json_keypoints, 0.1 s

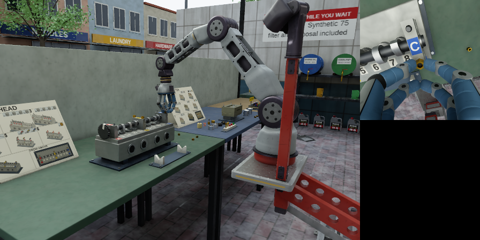R 887 -85 198, -7 2 -100, -25 -97 0, 9, tips 18 -12 146, 18 13 147, -18 7 144, -18 -7 144. Base. Camera 57 1088 441, 53 -83 -20, -84 -54 2
{"arm": {"points": [895.9, -87.7, 317.9, 890.6, -71.6, 198.2, 883.5, -99.3, 198.2], "thumb": [18.1, -11.9, 146.4], "index": [18.4, 12.7, 146.5], "middle": [-18.4, 6.7, 143.7], "ring": [-18.4, -6.7, 143.6]}, "base": [0.0, 0.0, 0.000]}

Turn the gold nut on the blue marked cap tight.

{"arm": {"points": [898.5, -83.6, 317.8, 899.2, -70.5, 198.1, 885.1, -84.7, 198.2], "thumb": [18.3, -4.4, 143.3], "index": [18.4, 2.9, 142.7], "middle": [-18.4, 3.9, 142.5], "ring": [-18.4, -3.9, 142.4]}}
